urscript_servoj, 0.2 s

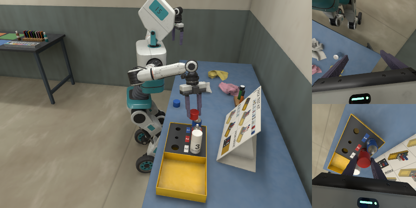R joints 59 124 -44 103 -86 98 65, 207 -662 196, 5 -31 -95, 98 17 0, 50. L joints 158 67 -120 111 -54 114 -118, 314 343 258, 0 0 -100, -31 95 0, 128. Torso joints 278. Base. Camera -90 -1537 888, 9 82 -57, 99 -12 -1
servoj([1.0359, 2.1718, -0.7706, 1.7920, -1.4933, 1.7024, 1.1258]) # right
rq_move(155) # right
servoj([2.7655, 1.1755, -2.0879, 1.9323, -0.9485, 1.9819, -2.0514]) # left
rq_move(0) # left
set_torso([0.278])
set_base([0.000, 0.000, 0.0000])

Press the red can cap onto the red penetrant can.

servoj([1.0177, 2.1498, -0.7753, 1.7234, -1.5142, 1.6862, 1.0777]) # right
rq_move(158) # right
set_base([0.000, 0.000, -0.0001])
